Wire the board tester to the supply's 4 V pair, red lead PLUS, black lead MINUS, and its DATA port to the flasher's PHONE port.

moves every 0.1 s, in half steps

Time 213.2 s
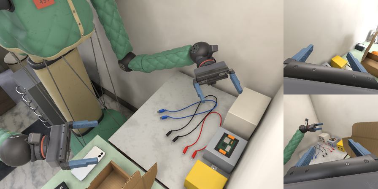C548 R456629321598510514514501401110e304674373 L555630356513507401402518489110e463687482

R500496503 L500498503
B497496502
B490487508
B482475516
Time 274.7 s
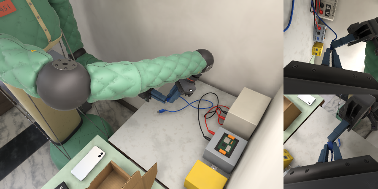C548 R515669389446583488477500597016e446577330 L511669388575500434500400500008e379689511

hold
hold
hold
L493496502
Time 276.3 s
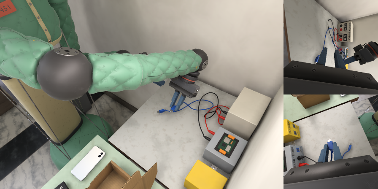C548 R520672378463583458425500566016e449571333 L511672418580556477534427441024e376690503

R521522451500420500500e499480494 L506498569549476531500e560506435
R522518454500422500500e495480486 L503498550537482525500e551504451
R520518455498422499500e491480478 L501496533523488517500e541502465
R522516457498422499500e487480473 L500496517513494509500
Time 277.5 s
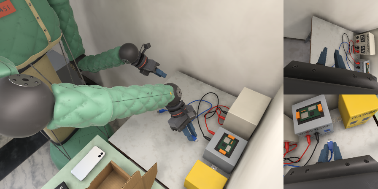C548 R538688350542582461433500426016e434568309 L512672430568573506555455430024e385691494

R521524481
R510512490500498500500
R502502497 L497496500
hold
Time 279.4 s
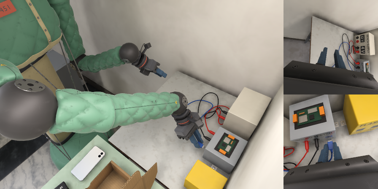C548 R543692346544582463436500423016e434571310 L512672430568573506555455430024e386691494

R505496494
R505496494
R505496494
R506498495e499520504
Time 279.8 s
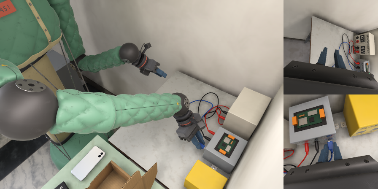C548 R544692345543582463436500423016e434571310 L512672430568573506555455430024e386691494

R506496495e494528501
R506496492e492532497
R507496488e494528498
R508496486
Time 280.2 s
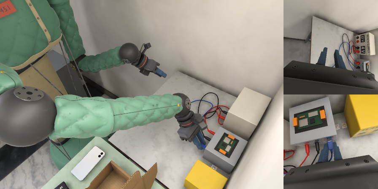C548 R545692344543583464436500423016e433575309 L512672431568573506555455430024e386691494

R509496484
R510496483497500498500
R510494483
R511494481
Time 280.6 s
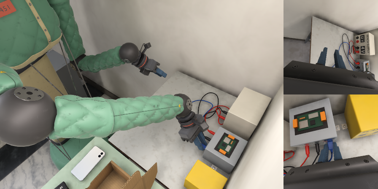C548 R546692344543583464436500423016e433575309 L512672431568573506555455430024e386691494

R513494479
hold
R498498499498500499500
hold
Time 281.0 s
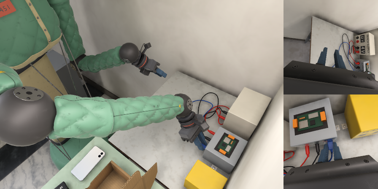C548 R546692344542583465436500423016e433576309 L512672431568573506555455430024e386691494

hold
R498496496
hold
hold
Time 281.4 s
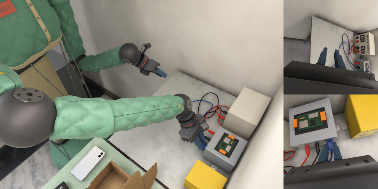C548 R546692344543583464436500423016e433575309 L512672430568573506555455430024e386691494

R496496499498502496500
R496496502
hold
hold
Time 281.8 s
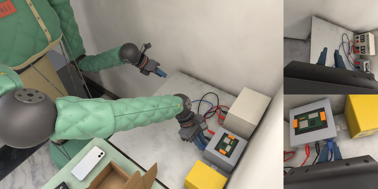C548 R546692344544582463436500423016e433576309 L512672430568573506555455430024e386691494

hold
R493494502500500500513
hold
hold
hold
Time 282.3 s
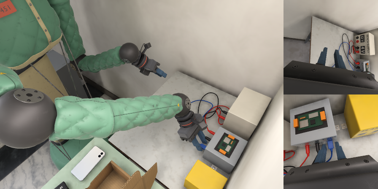C548 R545692344544582463436500423029e432575308 L512672430568573506555455430024e386691494

R496494502 L499496494500502500500
R492488507 L502494484500504503500
R482476511 L503492462507510508500
R469462515500504500500 L502494437514520511500
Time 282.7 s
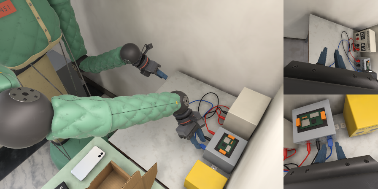C548 R543689346544582463435500424029e432574307 L513671425566575505553459426024e389691492

R455450507500514500500 L492504417525532513500
R439442495500526500500e487470481 L479524407534540515500e567496473
R428438477500540500500e482468474 L462542410538542516500e553496479
R421436466502548501500 L448554422537536515500e532498484
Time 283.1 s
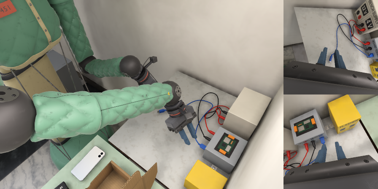C548 R531678344535582455421500439029e428566302 L508678407559580507532484407024e400691488

R414432459500556503500 L441560434532526511500
R413434456500556503500 L444554448521516508500
R410432456500558500500 L451542459514510505500
R412434458500558500500e467482468 L466526475506504502500
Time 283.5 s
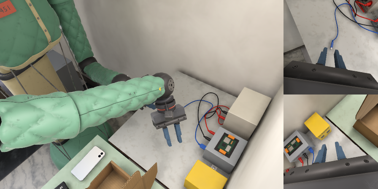C548 R513664334515582445403501474029e420560293 L498688396556582513523500403024e401691486

R415434460500556503500e464478468 L481512486502500501500e499496492
R417438461500554503500e462482467 L491504496e499500484
R427446468502548501500e465490469
R439454475500540500500
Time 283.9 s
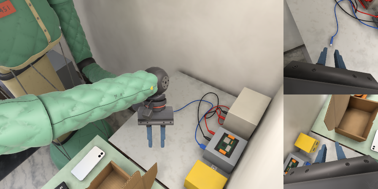C548 R499653327497583444400501506029e411555286 L496690395556582513523500403024e399691485

R454464481499532502500
R470476490499520502500
R485486497502510501500
hold
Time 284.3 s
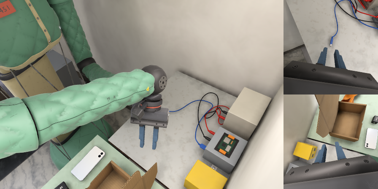C548 R492648324488583446402500522029e407554282 L496689395556582513523500403024e399691485

R497496500499502502500
hold
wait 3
L499496504
hold
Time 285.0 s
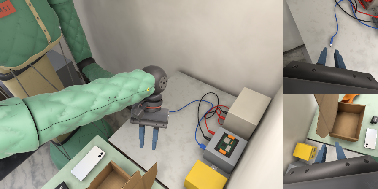C548 R492648324487583446403500523029e407554282 L496689395556582513523500403024e399691485

hold
hold
L505502504
L514508505
L524520508
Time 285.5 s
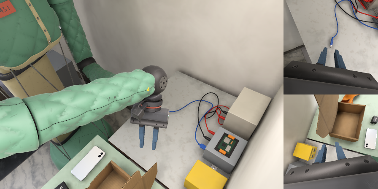C548 R492648324487583446403500523029e407554282 L497690396556582513523500403024e400691486

L531528508
L527534507
L518532506
L508528506
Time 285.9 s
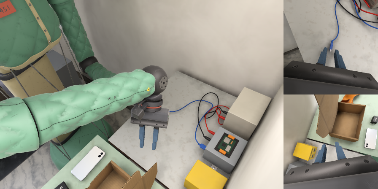C548 R492648324487583446403500523029e407554282 L502696397556582513523500403024e402691487

L504518505
L500510503
hold
hold
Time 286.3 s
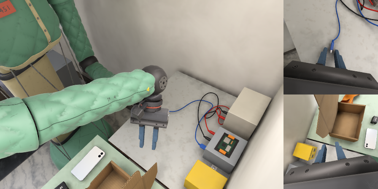C548 R492648324487583446403500523029e407554282 L503700397556582513523500403024e402691488

L500496503500500500476
hold
hold
hold
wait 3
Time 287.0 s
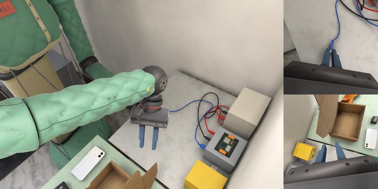C548 R492648324487583446403500523029e407554282 L503700397556582513523500403008e402691488

hold
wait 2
R502500511500504500500 L499486502
R507502520500508500500 L499474502497500500500
R514508538500514500500 L503458500487500498500e497500490
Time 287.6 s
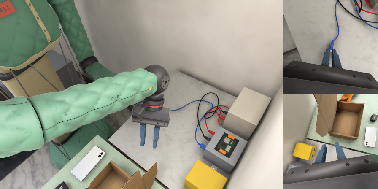C548 R492649326485583446403500525029e409555283 L503697397556582513523499403008e402691488

R521512555501522498500 L506450499472500494500e484502501
R527518575501530498500 L508452496449500488500e466504522
R532522588500536500500 L510460493433500483500e449504542
R535524598500538500500e577544577 L510468493423500480500e438502556
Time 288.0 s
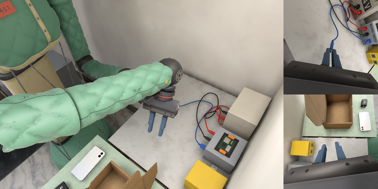C548 R499654342474583451412500547029e420562293 L505688395563576482521461410008e394691493

R538524597500540500500e580518584 L512472491421500479500e439498559
R541524600500542500500e578520587 L510474493418502479500e439496562
R540522597501542498500e567536584 L511474496420502481500
R538522600501542498500e560546584 L511472496418500479500
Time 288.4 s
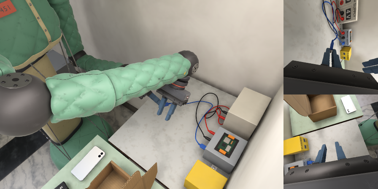C548 R507659362460583462430500572029e434566309 L508683394571545446512416447008e381690505

R538520597501542498500e561524590 L509470494420500481500
R540516597501544498500e555520588 L505472496429500482500
R542512598500544497500e549532588 L504476501439500485500
R537512595500544497500e537546577 L502484501456500490500
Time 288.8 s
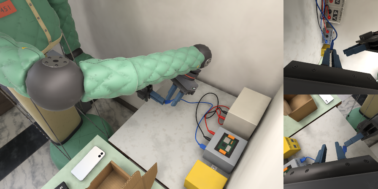C548 R515663381452584474452500588029e445571326 L510678393574511434503401487008e374689511

R530510584501540498500e529542569 L502488501473500493500
R518520563501532498500 L497496500488500496500
R506524546501524498500
R493526522501514498500
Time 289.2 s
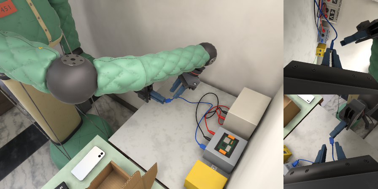C548 R520667395447584486475500597029e449579336 L510677394575500433500400500008e374689513

R488518506
R490510500500502500500
hold
hold
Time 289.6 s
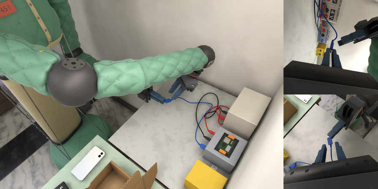C548 R519670396447584488478500597029e449581336 L510677394575500433500400500008e374689513

hold
hold
R497496498
R495496496 L497496498
R496496495 L496496495
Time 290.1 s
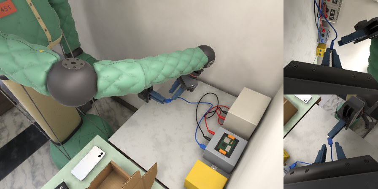C548 R519670396447584488477500597029e448581336 L510677394575500433500400500008e374689512

R496496495
R497496498
hold
hold
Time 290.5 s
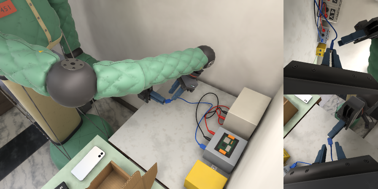C548 R519670395447584488477500597029e448581336 L510677393575500433500400500008e374689512

R492502497
R486510495
R480520493
R478526493
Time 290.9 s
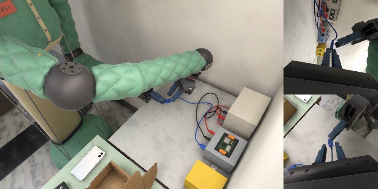C548 R516673394447584487477500597029e447582334 L510677393575500433500400500008e374689512

R481524496
R485516497e501510506
R491506498
hold
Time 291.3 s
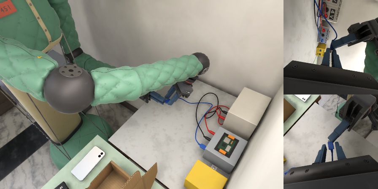C548 R514676394447584488477500597029e447583333 L510677393575500433500400500008e374689512

hold
R496498499500500500471
hold
hold
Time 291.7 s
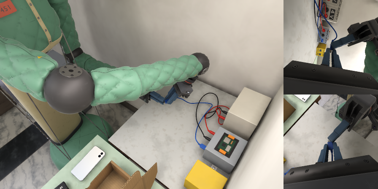C548 R514677394447584487477500597016e446584333 L510677393575500433500400500008e374689512

hold
R497496500
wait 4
R499498502
hold
hold
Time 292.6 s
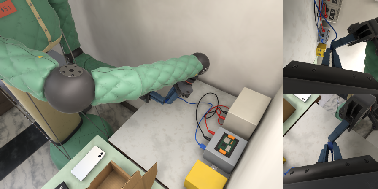C548 R514677394447584487477500597016e447584333 L510677393575500434500400500008e374689512

R497496500501500498500
hold
L496496499500500500516
hold
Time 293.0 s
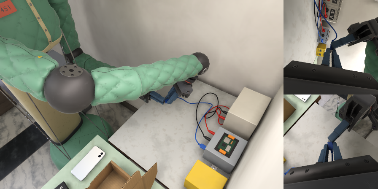C548 R514676394447584487477500597016e447584333 L510677393575500434500400500008e373689512

hold
hold
hold
L490498503
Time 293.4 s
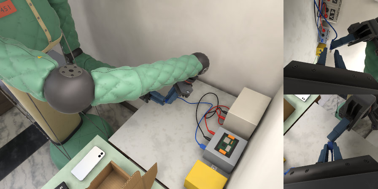C548 R514677394447584488477500597016e446584333 L510677393575500434500400500024e373689512

L481498509
L475496514
L471492516
R496490495500496500500 L471484519
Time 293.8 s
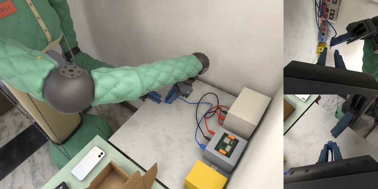C548 R514676394447584487477500597016e446584333 L505676396575500434500400500024e369688514

R496486489500488500500 L471472519
R496486475500476500500 L469452525
R498490459500462500500 L463440530
R500494440500444500500e502474494 L465436531
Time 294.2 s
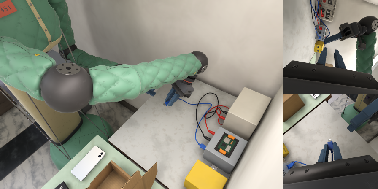C548 R514675389450584479462500592016e446581332 L500668401575500434500400500024e364686519

R498498429498432499500e499466487 L468444526
R499502424498426499500e494466478 L479458519
R501504421500422500500e492464474 L486474512
R503508422500420500500e488462469 L492488504
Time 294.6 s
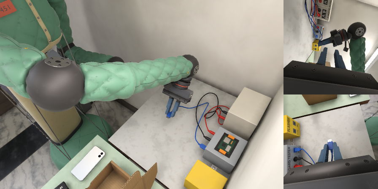C548 R514676374467584457421500561016e445572326 L495660405575500434500400499024e360685522

R504506421500420500500
R504510424500420500500
R503510425500422500500e471464451 L498496499
R505512426498420499500
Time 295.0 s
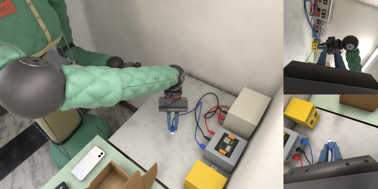C548 R516679356499584445400500501016e440563316 L495659405575500434500400500024e360684523

R504512431501420498500
R504516431501420498500e440502423
R507518430500422500500e431518419
R511526428500426500500e420540416
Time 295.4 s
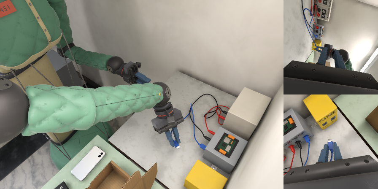C548 R518683342529584454415500447016e428561301 L495659405575500434500400500024e360685523

R517528433501436498500e436538438
R523536442500452497500e452542460
R529532454500470497500e468552476 Le508500493
R523530469500486500500e480556490
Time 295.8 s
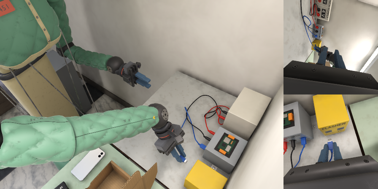C548 R523690330542584465435500424016e417568291 L495659405575500434500400500024e360684523

R519520481e494540501
R512504494e508512509
Re505510506
hold
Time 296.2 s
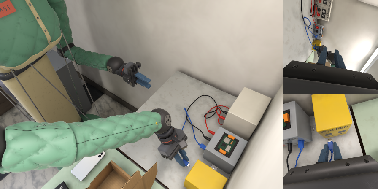C548 R525692328542584465436500423016e416572291 L495659405575500434500400500024e360685522

hold
hold
hold
R499498502 L500498503
R500498503 L501498506
